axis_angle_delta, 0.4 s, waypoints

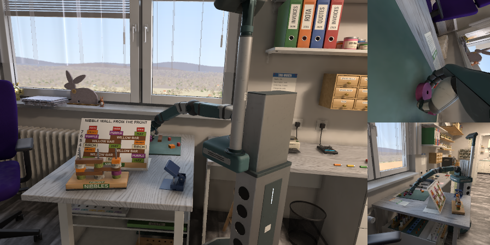R 870 105 783, 33 -37 -87, 75 66 0, 40, tips 15 19 124, 24 75 125, 6 74 125. Base. Camera -703 925 1341, 79 -57 -23, -58 -81 4

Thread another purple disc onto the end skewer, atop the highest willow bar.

position: -0.5 0.6 6.8; rotation: 0.00 -0.23 0.97 0.6; gripper: 2.5; thumb: 0.0 1.1 -0.2; index: 0.0 -0.7 -0.1; middle: 0.0 -0.6 -0.2
